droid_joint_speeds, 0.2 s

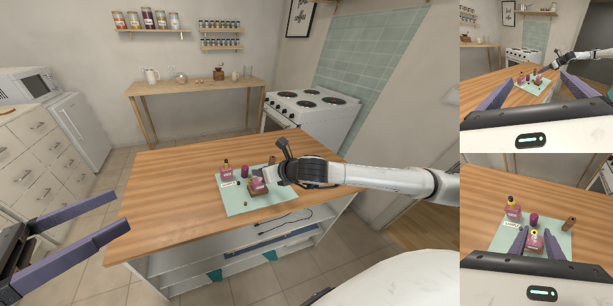R joints 29 77 -46 132 -152 61 67, 501 -332 932, 75 -4 -66, -5 -100 0, 42. L joints 2 35 6 129 -78 63 -26, 402 98 1085, 33 -94 -10, -89 -35 29, 128. Torso joints 372. Camera 149 -36 1355, 72 -33 -60, -42 -91 0

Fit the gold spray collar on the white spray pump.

[0.64, -0.50, 0.09, -0.53, 1.07, 0.65, -0.86, 0.67, 0.00, 0.00, 0.00, -0.01, 0.00, 0.00, 0.00, 0.00, 0.000]
